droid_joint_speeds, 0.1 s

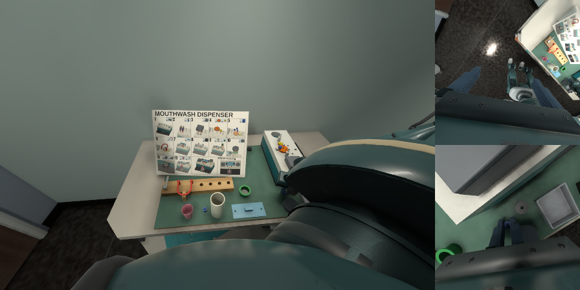R joints 61 103 -115 122 -137 43 -80, 203 -485 47, 11 -17 -98, -83 -56 0, 13. L joints -16 146 43 76 142 -110 26, 393 278 620, 0 0 -100, 0 -100 0, 110. Torso joints 486. Base. Head -35 42. Camera 98 -48 620, 61 -43 -67, -57 -82 0

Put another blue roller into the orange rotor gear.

[0.33, 0.48, 0.57, 0.39, 0.96, 0.69, -0.62, 1.00, -0.01, 0.03, 0.01, -0.05, 0.01, -0.03, -0.01, 0.00, -0.011, 0.000, 0.000, 0.00, 0.00, 0.00]
